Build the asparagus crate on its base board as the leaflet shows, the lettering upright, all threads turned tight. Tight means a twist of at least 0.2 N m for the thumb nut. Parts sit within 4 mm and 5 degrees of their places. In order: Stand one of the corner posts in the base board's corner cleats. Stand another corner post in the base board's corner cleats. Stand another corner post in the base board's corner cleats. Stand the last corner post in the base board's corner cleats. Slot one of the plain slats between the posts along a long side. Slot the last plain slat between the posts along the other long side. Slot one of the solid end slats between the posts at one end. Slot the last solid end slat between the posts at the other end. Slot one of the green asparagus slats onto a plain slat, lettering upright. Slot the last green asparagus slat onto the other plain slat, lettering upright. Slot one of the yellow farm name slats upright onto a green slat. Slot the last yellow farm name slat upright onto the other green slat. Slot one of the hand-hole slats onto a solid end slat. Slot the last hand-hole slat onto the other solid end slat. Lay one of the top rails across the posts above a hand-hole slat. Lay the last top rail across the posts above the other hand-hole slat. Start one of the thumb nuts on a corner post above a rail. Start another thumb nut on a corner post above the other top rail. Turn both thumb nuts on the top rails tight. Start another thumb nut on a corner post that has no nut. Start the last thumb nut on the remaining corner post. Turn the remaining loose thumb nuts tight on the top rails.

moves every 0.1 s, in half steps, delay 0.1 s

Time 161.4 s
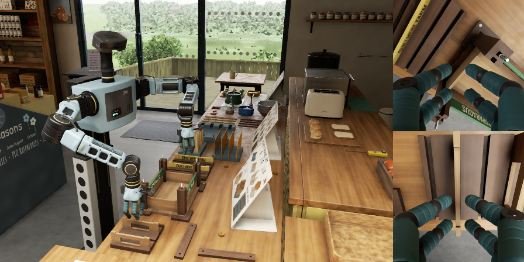C520 R435701544500600500475500403015t519484631i519516631m481516631r481484631e367609546 L485677654501600499535499406016t519516631i519484631m481484631r481516631e487608727

L487540634503572501500
L486558625503566501500
L489578612503560501500
L490594592503548501500
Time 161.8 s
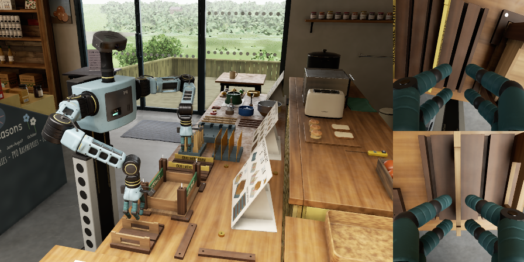C520 R435701544500600500475500403015t519484631i519516631m481516631r481484631e367609546 L483685675500600499496499400016t519516631i519484631m481484631r481516631e481610748

L493604568501536502500e478522535
L493598543500522500500
L495582525500512500500
L496556512
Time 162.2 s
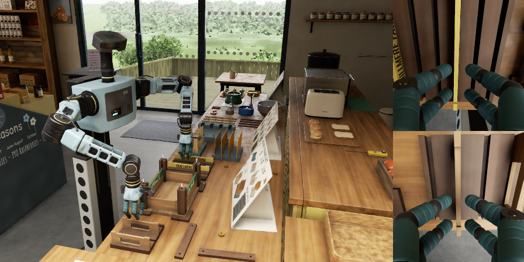C520 R435701544500600500475500403015t519484631i519516631m481516631r481484631e368609546 L482701686500600500477500403016t519516631i519484631m481484631r481516631e476614756

hold
hold
hold
L498500501
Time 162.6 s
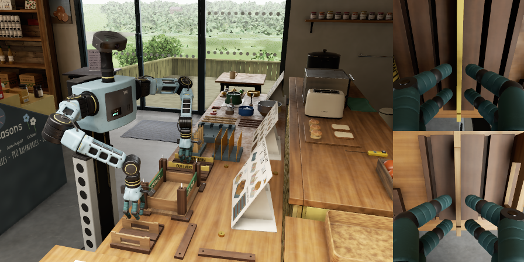C520 R435701544500600500475500403015t519484631i519516631m481516631r481484631e368609546 L482706687500600500475500403016t519516631i519484631m481484631r481516631e477616755

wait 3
L497500499
L499500498
hold
hold
L497498499
hold
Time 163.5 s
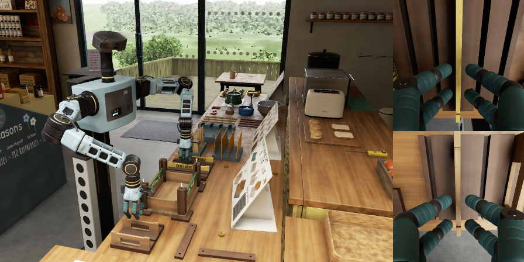C520 R435701544500600500475500403015t519484631i519516631m481516631r481484631e368609546 L482706686500600500475500403016t519516631i519484631m481484631r481516631e477617754

hold
L497508502
L495520503500502500500
L495530503
L497534502
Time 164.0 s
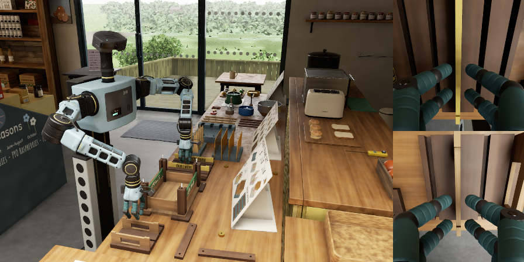C520 R435701544500600500475500403015t519484631i519516631m481516631r481484631e368609546 L482708686500600500475500403016t519516631i519484631m481484631r481516631e477617754

L498532501
L498528501
L498518501
hold
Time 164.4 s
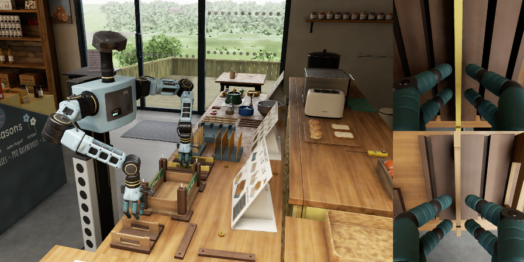C520 R435701544500600500475500403015t519484631i519516631m481516631r481484631e368609546 L482713686500600500475500403016t519516631i519484631m481484631r481516631e478619752

hold
Lt500496500i500505500m500505500r500496501
hold
Lt500496500i500506500m500505500
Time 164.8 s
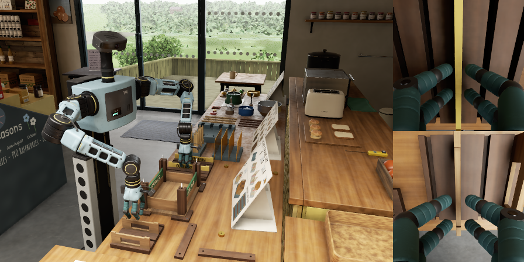C520 R435701544500600500475500403015t519484631i519516631m481516631r481484631e368609546 L482714686500600500475500403012t519514631i519486631m481486631r481515631e478620752

Lt500496500i500506500m500505500r500495500
Lt500496500i500506500m500505500r500494500
Lt500501500i500501500m500505500r500496500
L498500501t500492496i500514493m500513494r500487494
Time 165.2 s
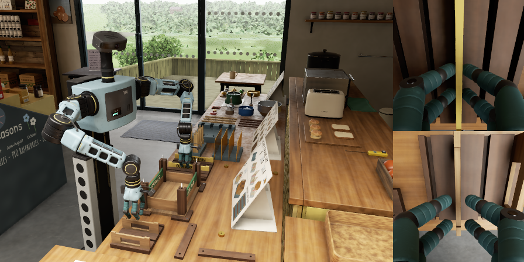C520 R435701544500600500475500403015t519484631i519516631m481516631r481484631e368609546 L482714686500600500475500403005t519511631i519490632m481490632r481511632e478619752

Lt500484491i500526484m500525485r500474485
Lt500477487i500535476m500533476r500465476
Li500533477r500466476
hold
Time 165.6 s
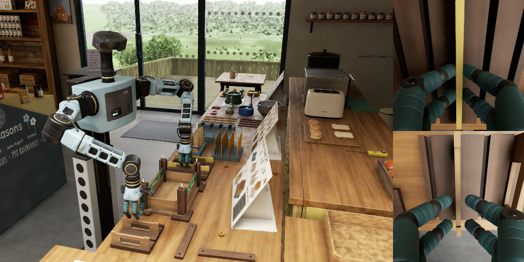C520 R435701544500600500475500403015t519484631i519516631m481516631r481484631e368609546 L482714686500600500475500403001t519510630i519492631m481492631r481510631e478620752

Lm500531478
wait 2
L498480501
L498458501
L497424499
L495398496500502500500
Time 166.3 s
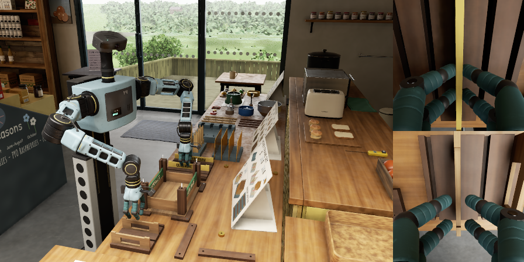C520 R435701544500600500475500403015t519484631i519516631m481516631r481484631e368609546 L482712686500600500475500403001t519509630i519492631m481492631r481510631e477619753

L493376490500506500500e490460521
L488368482500514500500e495460513
L478370464500528500500e509460489
L466380443500542500500e527464465
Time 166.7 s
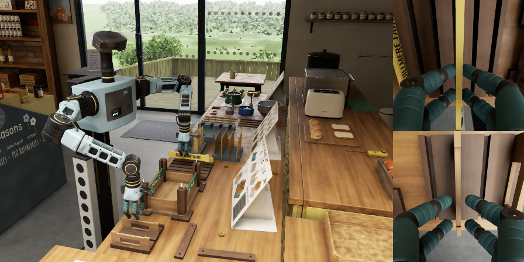C520 R435701544500600500475500403015t519484631i519516631m481516631r481484631e368609546 L481693685500600499472499404001t519509630i519492631m481492631r481509631e475613757

L456398421501556502500e542466433
L447412403501568502500e551468408
L441422395500576500500e550464389
L438428390498578501500t500480489m500532477
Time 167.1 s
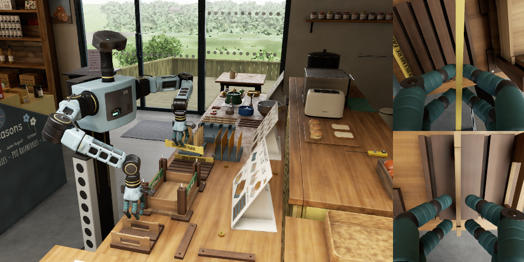C520 R435701544500600500475500403015t519484631i519516631m481516631r481484631e368609546 L475676674500600499447500415001t519509630i519492631m481492631r481509631e480607749

L438428390498578501500
L437428388498578501500
L438428390497580499500
L438428390496580501500
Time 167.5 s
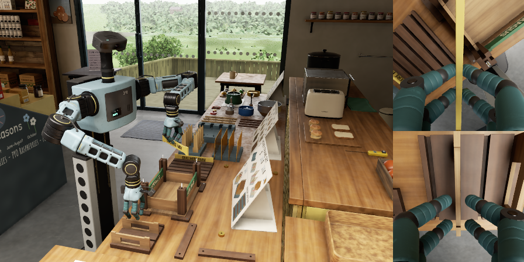C520 R435701544500600500475500403015t519484631i519516631m481516631r481484631e367609546 L466664656500600499416500446001t519509630i519492631m481492631r481509631e487601729

L436430391496580501500
L436434391496578501500e484472376
L439460396497574499500e477482380
L445496404497568499500e475496396
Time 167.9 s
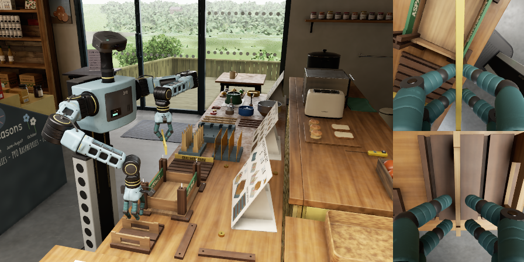C520 R435701544500600500475500403015t519484631i519516631m481516631r481484631e367609546 L456653637499600499401499488001t519509630i519492631m481492631r481509631e486597709

L458550427497552499500
L473596453496536501500
L486622476496520501500
L493624490
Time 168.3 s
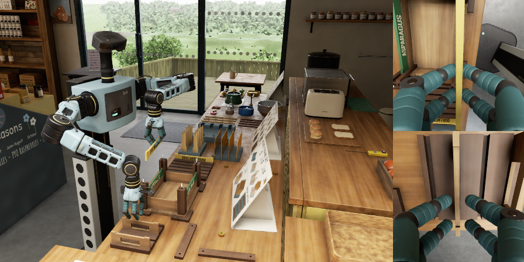C520 R435701544500600500475500403015t519484631i519516631m481516631r481484631e367609546 L448657624499600499402499520001t519509630i519492631m481492631r481509631e483598693

L497604499497504499500
L497580502
L498548504
hold
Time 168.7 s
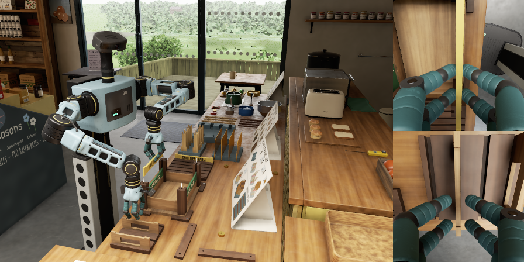C520 R435701544500600500475500403015t519484631i519516631m481516631r481484631e367609546 L447675622499600498403499525001t519509630i519492631m481492631r481509631e482607690

hold
hold
hold
L499500503
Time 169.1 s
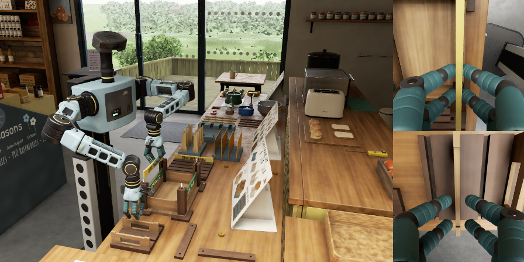C520 R435701544500600500475500403015t519484631i519516631m481516631r481484631e367609546 L447678622499600497403500525001t519509630i519492631m481492631r481509631e483608690

hold
hold
L501500504
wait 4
L499500503499500498500t500481490m500533476
hold
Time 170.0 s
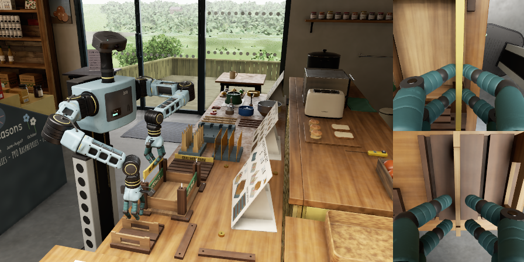C520 R435701544500600500475500403015t519484631i519516631m481516631r481484631e367609546 L447678622499600497403500525001t519509630i519492631m481492631r481509631e483608691

L498502501499500496500
L497502502
L497504502
L499506503
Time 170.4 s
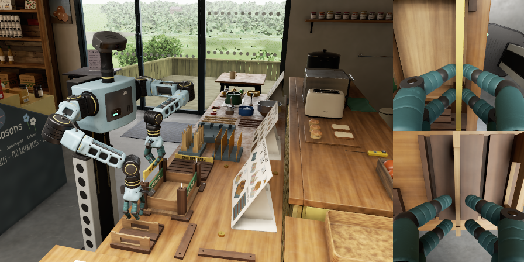C520 R435701544500600500475500403015t519484631i519516631m481516631r481484631e367609546 L447679622501600497403501525001t519510630i519492631m481492631r481509631e482608690

L499508503
L499508503
L499506506
L499506506
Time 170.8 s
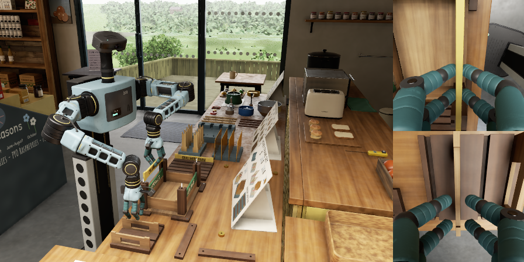C520 R435701544500600500475500403015t519484631i519516631m481516631r481484631e367609546 L447680622501600497403502525001t519510630i519492631m481492631r481509631e482609690

L499506506502500499500
L499506503
L499512503504500499500
L498516501504500499500
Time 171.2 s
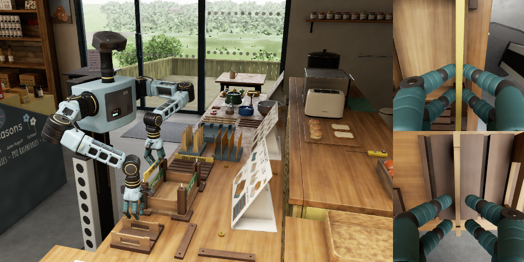C520 R435701544500600500475500403015t519484631i519516631m481516631r481484631e367609546 L447681623501600498403502525001t519510630i519492631m481492631r481509631e482609690

L498514501
hold
hold
hold
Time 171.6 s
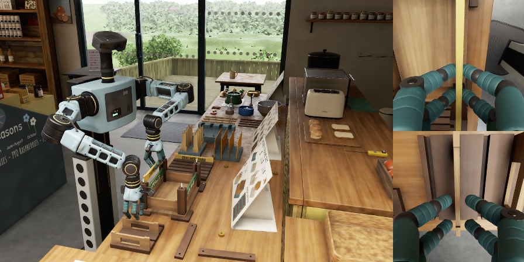C520 R435701544500600500475500403015t519484631i519516631m481516631r481484631e367609546 L447683622501600500403501525001t519510630i519492631m481492631r481509631e482610688

hold
L499510503
L499522503
L499532503
L499534503
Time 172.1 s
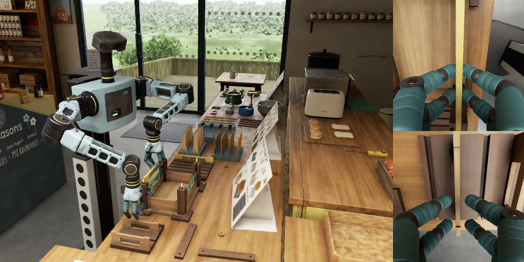C520 R435701544500600500475500403015t519484631i519516631m481516631r481484631e367609546 L447685622501600500403501525001t519510630i519492631m481492631r481509631e481611688

L499530503
L499524503
L499516503
hold
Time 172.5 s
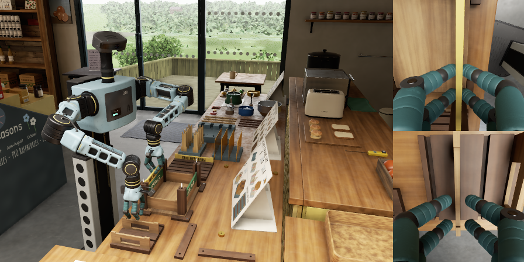C520 R435701544500600500475500403015t519484631i519516631m481516631r481484631e367609546 L447690622501600500403501525001t519510630i519492631m481492631r481509631e481614687

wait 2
Lt500490496i500518491m500519490r500481490
Lt500499500i500499500m500501500r500501500
Lt500502500i500498500m500498500r500502500
Lt500504500i500496500m500496500r500504500
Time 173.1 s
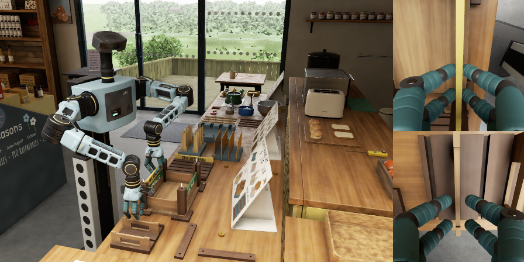C520 R435701544500600500475500403015t519484631i519516631m481516631r481484631e367609546 L447691622501600500403501525004t519511630i519490631m481491631r481511631e481614687

hold
Lt500503500
Lt500501500i500496500m500496500r500503500
hold
L498488501t500501501
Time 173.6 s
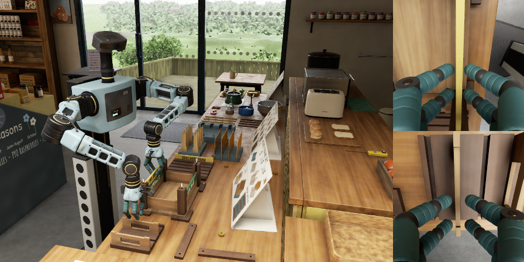C520 R435701544500600500475500403015t519484631i519516631m481516631r481484631e367609546 L447691622501600500403501525012t519515630i519486631m481486631r481515631e481614687

L499470503
L502442506500498500500m500499500
L503412512500494500500
L511398531500486500500
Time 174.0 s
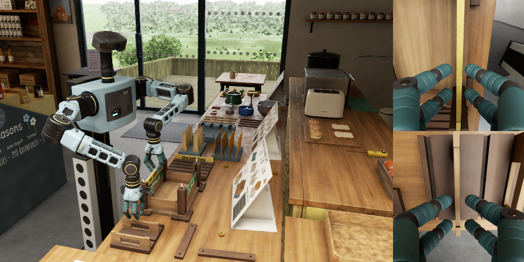C520 R435701544500600500475500403015t519484631i519516631m481516631r481484631e367609546 L447686623501600500403501524015t519516631i519484631m481484631r481516631e481612688

L524400561500472500500
L537428591500458500500
L549466614500446500500
L554504626501440502500
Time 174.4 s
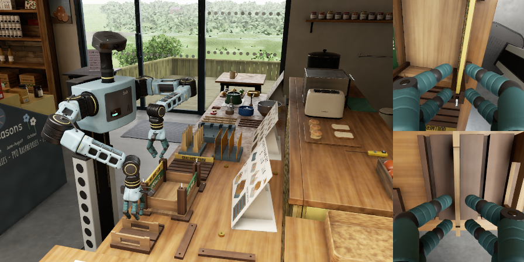C520 R435701544500600500475500403015t519484631i519516631m481516631r481484631e367609546 L452671632502600499400502508015t519516631i519484631m481484631r481516631e485605698

L556530629501438502500e513506636
L555546627501438502500
L554554626503440501500
L552560627503440501500
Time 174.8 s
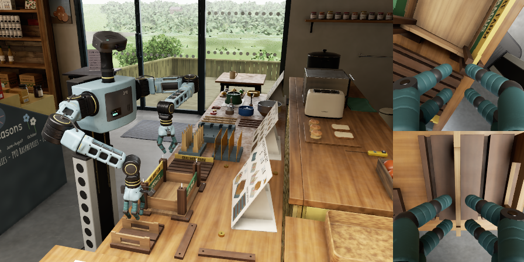C520 R435701544500600500475500403015t519484631i519516631m481516631r481484631e367609546 L461676652501600499403501475015t519516631i519484631m481484631r481516631e488605720

L552560627501440502500
L552560627501440502500
L552560627501440502500
L552558624502440499500
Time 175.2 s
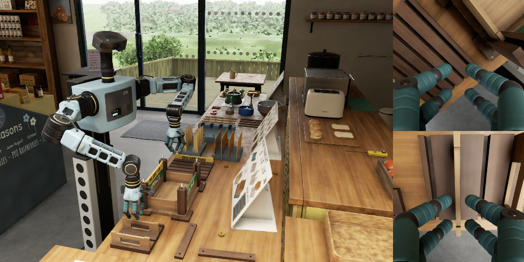C520 R435701544500600500475500403015t519484631i519516631m481516631r481484631e367609546 L470685672500600499417500444015t519516631i519484631m481484631r481516631e483609743

L552558624502440499500
L552558624502442499500
L552558624502442499500
L551558622502442499500
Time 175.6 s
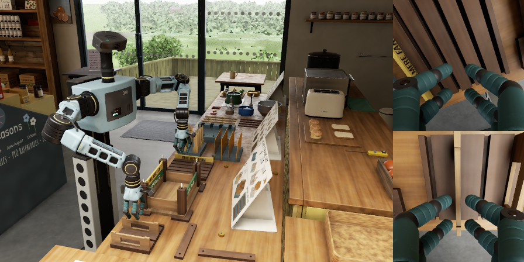C520 R435701544500600500475500403015t519484631i519516631m481516631r481484631e367609546 L479695692500600499440499420015t519516631i519484631m481484631r481516631e472613761

L550556616502444499500
L543548603502452499500
L533538581502462499500
L521524556502474499500
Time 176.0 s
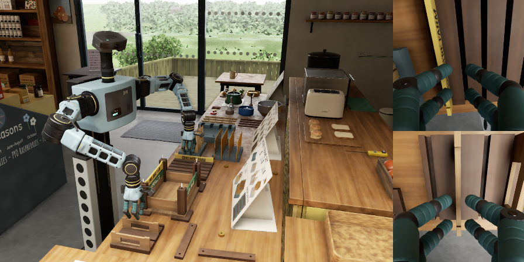C520 R435701544500600500475500403015t519484631i519516631m481516631r481484631e368609546 L487704710500600500467500406015t519516631i519484631m481484631r481516631e462613772

hold
L503504512
L499500503500498500500
hold
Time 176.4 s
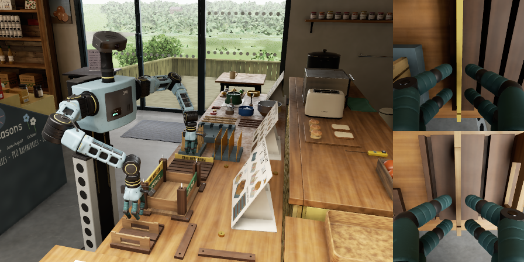C520 R435701544500600500475500403015t519484631i519516631m481516631r481484631e368609546 L489706715500600500475500403015t519516631i519484631m481484631r481516631e459613774

hold
L497508499
L497520499
L496530498
L497532499
